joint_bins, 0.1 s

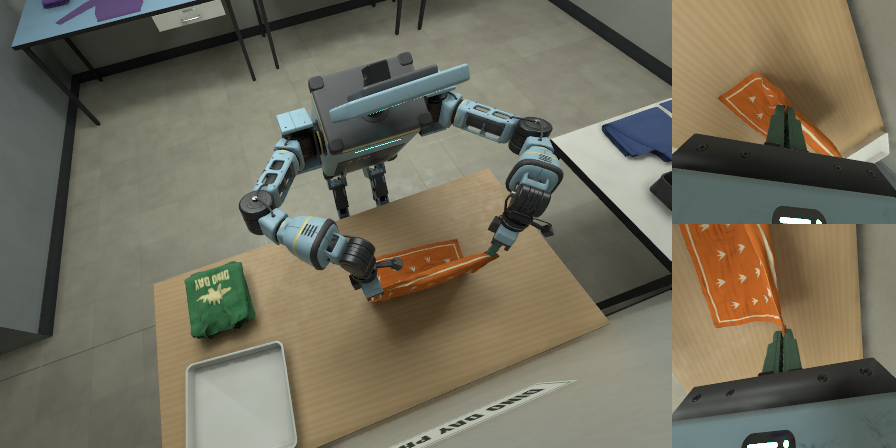R joints 133 36 -94 82 -78 82 -43, 610 -182 257, 17 18 -97, 99 -1 17, 2. L joints 125 38 -82 83 -85 88 83, 610 194 252, 17 -20 -96, 58 -77 27, 3. Torso joints 393. Base. Camera 848 -309 1131, -48 9 -87, 31 95 -7

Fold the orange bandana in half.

126 126 128 124 127 127 125 0 126 126 128 123 127 126 123 12 128 128 128 128
